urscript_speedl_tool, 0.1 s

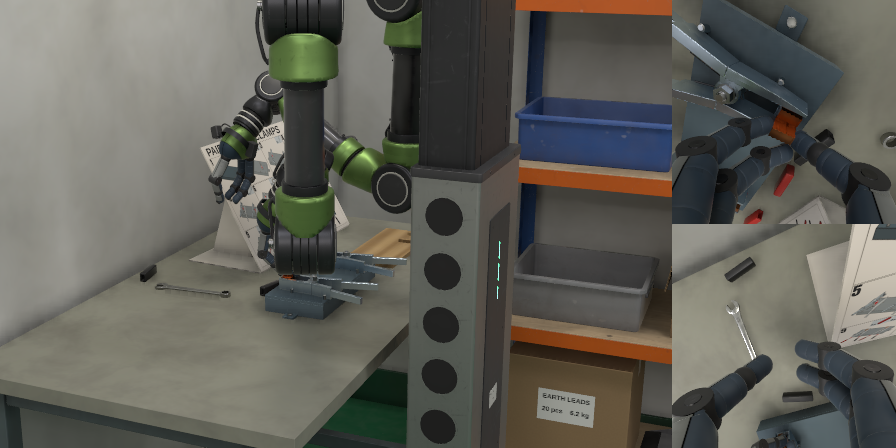R -227 562 2150, -25 97 8, 61 9 79, 19, tips 0 -19 146, 12 18 147, -12 18 146. L -96 676 2015, 11 98 17, -99 11 2, 5, tips 0 14 145, 12 -17 147, -12 1 142. Base. Camera 1549, 0 28 96, 100 0 0

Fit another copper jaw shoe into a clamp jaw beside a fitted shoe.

speedl(in_tool([0.000, 0.000, 0.000, 0.00, 0.00, 0.00]), a=5) # right
rq_move(216) # right
set_thumb([0.000, 0.000, 0.000]) # right
set_index([0.000, 0.000, 0.000]) # right
set_middle([0.000, 0.000, 0.000]) # right
speedl(in_tool([0.000, 0.000, 0.000, 0.00, 0.00, 0.00]), a=5) # left
rq_move(236) # left
set_thumb([0.000, 0.028, 0.004]) # left
set_index([0.000, -0.014, 0.003]) # left
set_middle([0.000, -0.009, 0.010]) # left
set_base([0.000, 0.000, 0.00])
